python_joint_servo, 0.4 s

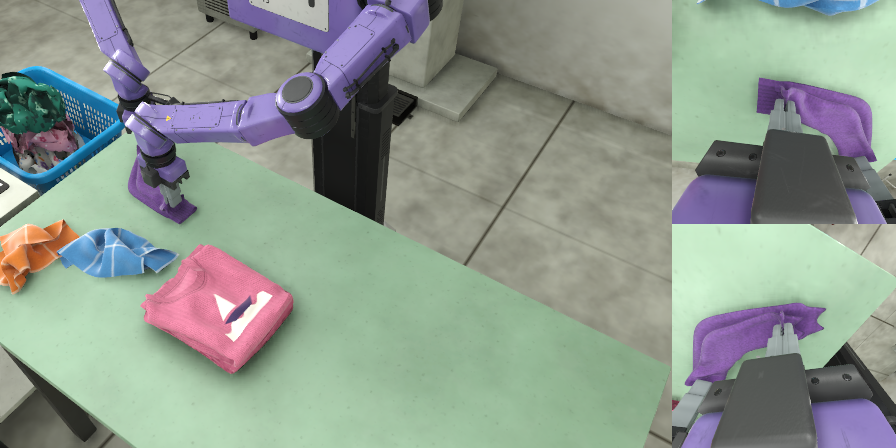R joints 81 71 58 124 -98 -70 138, 343 -278 834, 0 0 -100, -84 -54 1, 3. L joints 69 -5 78 66 -81 -87 99, 445 -107 836, 0 0 -100, -2 -100 0, 3. Torso joints 842. Base. Camera 1020 705 1835, -54 -36 -76, -55 84 0
right.servo_j([1.421, 1.233, 1.012, 2.160, -1.713, -1.228, 2.415])
right.gripper.move(0.003)
left.servo_j([1.204, -0.084, 1.368, 1.148, -1.406, -1.517, 1.729])
left.gripper.move(0.003)
torso.move(0.842)
base.move(0.000, 0.000, 0.000)

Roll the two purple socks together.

right.servo_j([1.414, 1.230, 1.009, 2.154, -1.724, -1.216, 2.415])
right.gripper.move(0.002)
left.servo_j([1.196, -0.088, 1.365, 1.140, -1.416, -1.506, 1.723])
left.gripper.move(0.001)
